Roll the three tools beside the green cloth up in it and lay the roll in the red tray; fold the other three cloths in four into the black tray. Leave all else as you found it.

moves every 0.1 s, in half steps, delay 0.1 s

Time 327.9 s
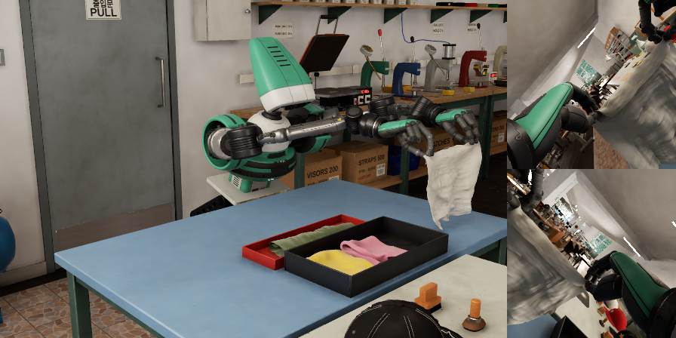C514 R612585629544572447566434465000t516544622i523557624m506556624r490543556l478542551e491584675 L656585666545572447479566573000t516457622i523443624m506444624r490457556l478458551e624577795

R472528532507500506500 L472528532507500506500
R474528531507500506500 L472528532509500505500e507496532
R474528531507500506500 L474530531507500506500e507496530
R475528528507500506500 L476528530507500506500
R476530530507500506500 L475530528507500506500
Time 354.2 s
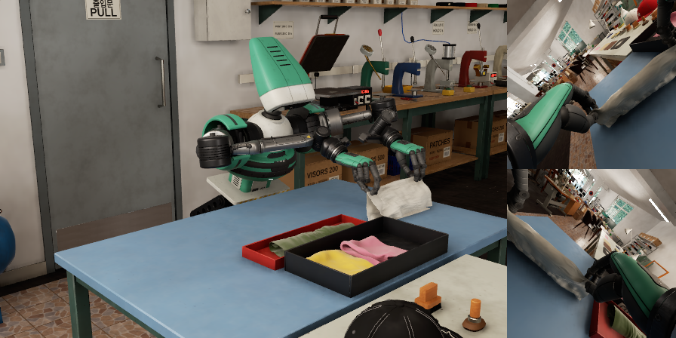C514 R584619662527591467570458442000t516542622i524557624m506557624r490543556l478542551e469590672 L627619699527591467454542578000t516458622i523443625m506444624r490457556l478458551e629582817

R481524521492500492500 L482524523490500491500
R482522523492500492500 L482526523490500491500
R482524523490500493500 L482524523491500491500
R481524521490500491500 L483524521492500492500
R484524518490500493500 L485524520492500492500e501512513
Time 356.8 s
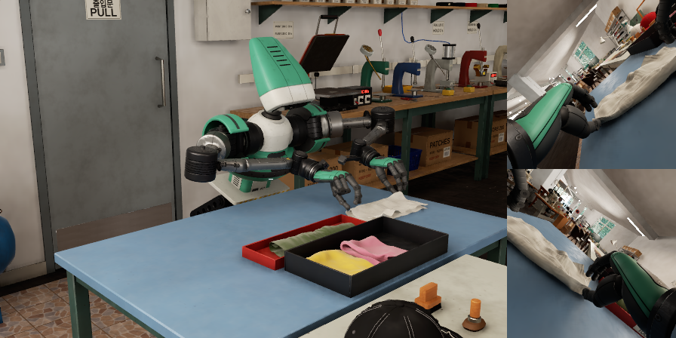C514 R573630673538580455563441449024t515527624i524567625m506566625r490541565l478539560e461598673 L618630711538580454461559571025t515473624i524433626m506433626r490460566l478460558e629591826

R486480504504500505500t500497500i500503500m500503500r500499501 L498480514504500505500t500507500i500494500m500494500
R484474503505500507500 L498474516507500506500t500501500i500499500m500499500
R486466502509500509500i500501500r500499501 L500464515510500507500t500506500i500494500m500493500l501501501
R488460503510500509500 L500460511510500509500
R494472501507500506500 L501472506
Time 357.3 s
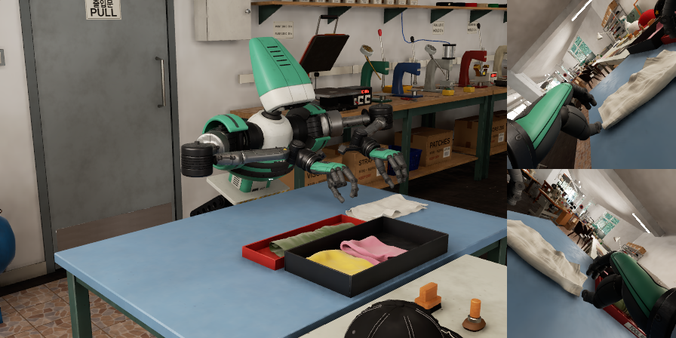C514 R569623674533585460566448446030t515524624i524569625m506569625r490540566l478539560e458594674 L618623715534585460458552574039t515480624i524426626m506426626r490460566l479461560e629588830

R497490499503500503500 L499488503503500503500
L500500500
hold
hold
hold
R500496500501498502500t500505500i500495500m500495500 L502498499
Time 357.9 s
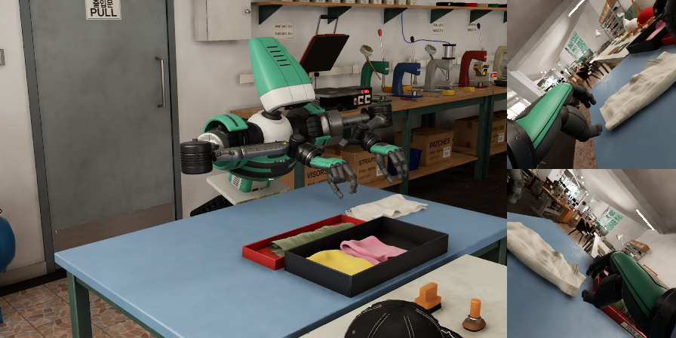C514 R569621674532586461567450445030t515524624i524569625m506569625r490540566l478539560e458593674 L618621715532586461457550575042t515481624i524425626m506424626r490460566l479461560e628587830

R504496498502494505500 L503496497503502501500
R507494495504492509500t500502500i500499500m500499500 L505494491505502502500e500484496
R508494492505488511500t501507498i500497499m500497499r500500499l501500499e496484502 L508492488506502504500
R509492491504484514500t500501500i500499500m500499500r500501500l501500500 L509492485508504503500
R511490491505482515500t501506498i500496499m500496499r500500499l501500499 L510490483511504504500
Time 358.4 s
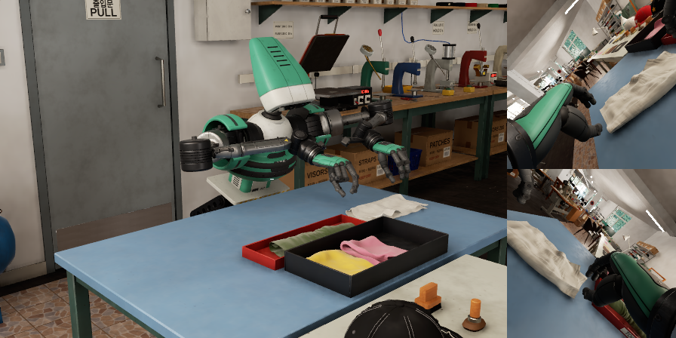C514 R571620673528590466575458450018t515531623i524564625m506564625r490540565l479539559e457590674 L619620713530589464458546578042t515481624i524425626m506424626r490460566l479461560e628584829

R515490489507478516500t501510497i499494498m500495498r500500497l500500497 L513490479511506504500
R516490486508474518500t500498501i500501501m500501501r500500501l500499500 L514490476511506506500
R519492487509472520500i500503501l500500501 L515492474511506506500
R519492489506472519500m500503501r500500502 L514492472511506506500
R519492489505472517500l500500501 L514494472511506506500
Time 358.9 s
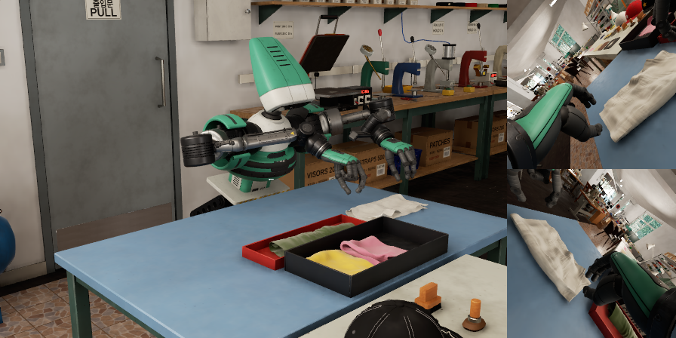C514 R575618670519596478591474466019t515530624i523564625m506564625r490540566l479539559e460587674 L623619707524593473460535585042t515481624i524425626m506424626r490460566l479461560e628581823

R519494487506470515500t500502500i500497500m500497500 L514494472509508505500
R519496487506468513500t500504499i500499500m500498500 L516494471509508505500
R517498488505468511500t500509498i500497499m500496499r500500498l500500498 L516496471507506506500
R517500490503470512500t500501500i501500500m500499500r500501500l501500500e525494498 L516500471508506508500
R520502491505468511500t500505499i500497500m500497499r500500499l500500499e530496498 L516502471508506508500
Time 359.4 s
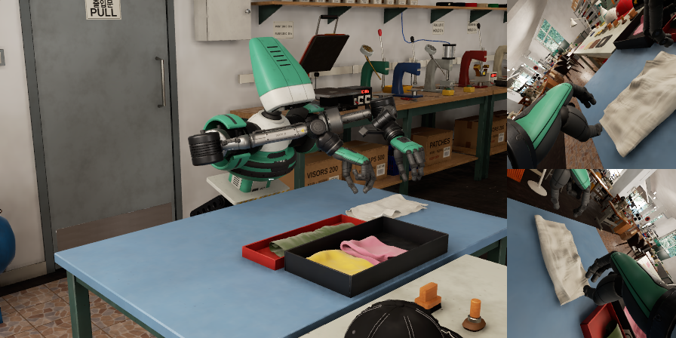C514 R579618667512598486599487491010t515536623i524562625m506561625r490540565l479539559e466586673 L626618700517596479463526589042t515481624i524425626m506424626r490460566l479461560e628579816

R520502491504468509500t500497501i500500501m500501501r500500501l500500501 L515502469507506506500
R520504491504468509500 L513502470506506504500
R520506491504468509500 L513506470507506506500
R523508492504466509500 L514508468505506507500e494494467
R523510492503466507500t500499500 L514510468505506507500e494498466
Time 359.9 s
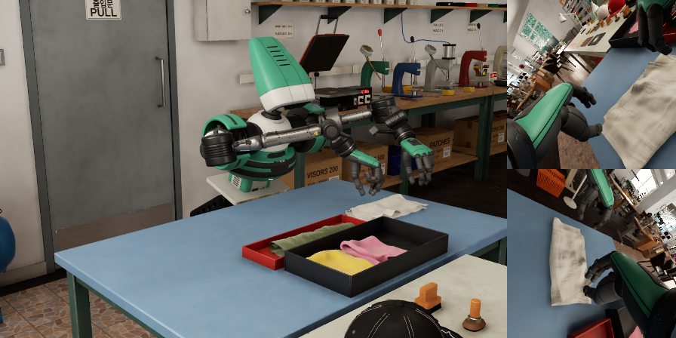C514 R585619665506600493598495520013t515533624i524562626m506562626r490540566l478539560e477588673 L630620692510598485467518593042t515481624i524425626m506424626r490460566l479461560e627578807

R521510493503466507500 L514510468506506504500
R522508495505466507500 L512510468504506505500
R520514496505466507500 L512514468504506505500
R520514496504470505500 L513514470504504505500
R518512496503474503500 L510514474503504503500
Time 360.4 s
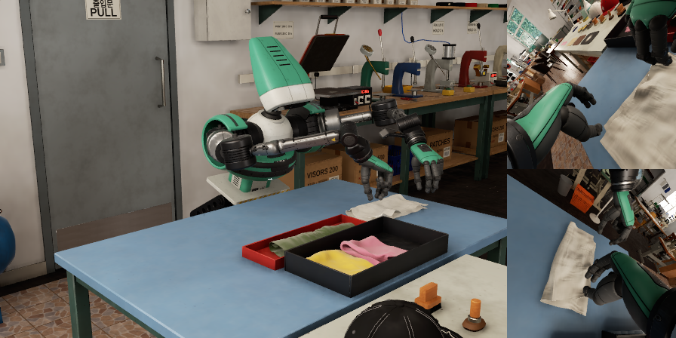C514 R590623664502600498588499548014t515532624i524562626m506562626r490540566l478539560e492591675 L633623684505599490471511595042t515481624i524425626m506424626r490460566l479461560e625580797

R514510496503478501500 L506512478502504504500
R510508498501480502500 L505508482
R508506499501486502500 L505506487501502502500
R507504501501490502500 L504504489
R504502500500494500500
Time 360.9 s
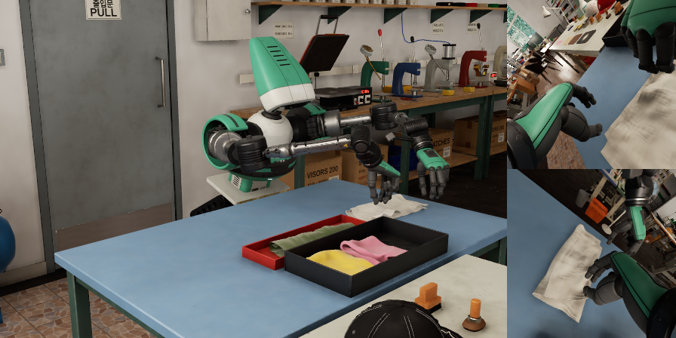C514 R593625663500600500579500561014t515532624i524562626m506562626r490540566l478539560e501592678 L635625679502600491474509596042t515481624i524425626m506424626r490460566l479461560e624582792

L499500498
L501500502500500500500
hold
hold
R498506501 L500504500
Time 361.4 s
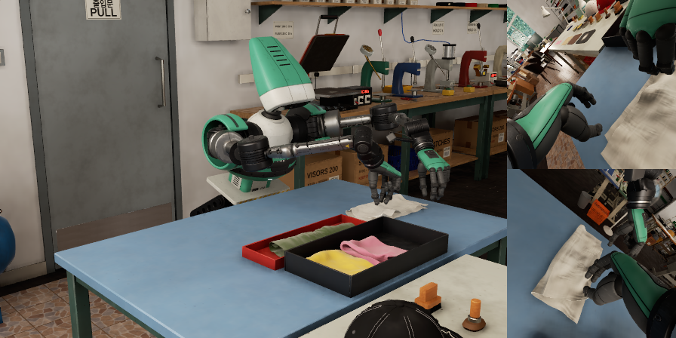C514 R593625663500600500579500562014t515532624i524562626m506562626r490540566l478539560e501592678 L635626679502600491474509596042t515481624i524425626m506424626r490460566l479461560e624583792

R498512501 L498512501
R500520500 L498522501
R501524502 L500526500
R501528502e497506497 L501528502
R499526503 L498526501e501502502
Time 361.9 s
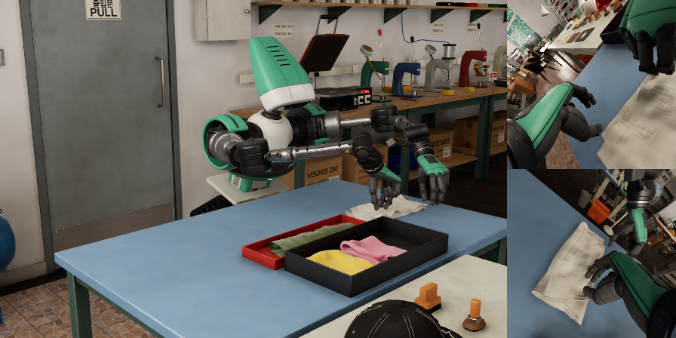C514 R593631664500600500579500562014t515532624i524562626m506562626r490540566l478539560e500594677 L635631679502600491474509596042t515481624i524425626m506424626r490460566l479461560e625585792

R498522501 L498522501
R499516503 L498514501
R501510502501500502500 L498508501
hold
L500500500
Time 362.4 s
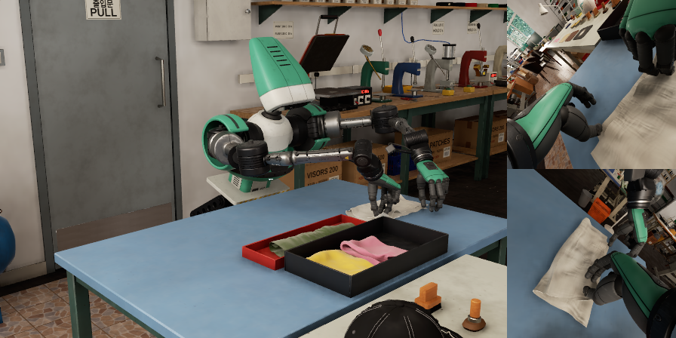C514 R593634664499600500579500562014t515532624i524562626m506562626r490540566l478539560e500595677 L634635679502600491474509596042t515481624i524425626m506424626r490460566l479461560e625585792

hold
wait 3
L501502502
L500504500
L500506500
L500506500
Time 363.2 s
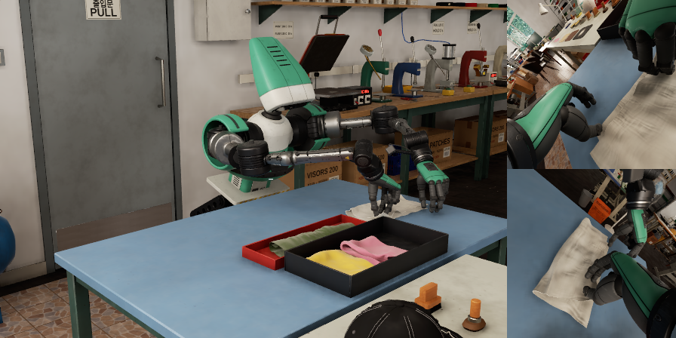C514 R593634664499600500579500562014t515532624i524562626m506562626r490540566l478539560e500595677 L635636679502600491474509596042t515481624i524425626m506424626r490460566l479461560e625586792

L500506500
L500508500
hold
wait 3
R500502500
Lt501501501
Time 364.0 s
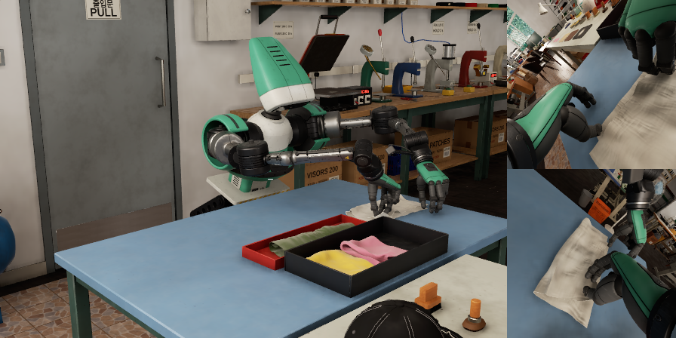C514 R593634664500600500579500562014t515532624i524562626m506562626r490540566l478539560e500595677 L634636679502600491474509596042t514481624i524425626m506424626r490460566l479461560e625586792

R499504498 L500506500500500500500
R499504498 Lt502501501
Lt502501500
R502502499
R502504499
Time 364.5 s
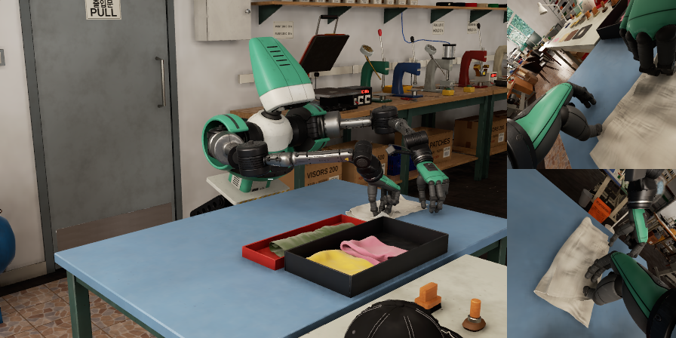C514 R593635664499600500579500562014t515532624i524562626m506562626r490540566l478539560e500596677 L634636679502600492474509596042t514481624i524425626m506424626r490460566l479461560e625586791

R500504500 Lt502501500
R497504497
R493504494
R492504492
R491504491i500499500 L500508500
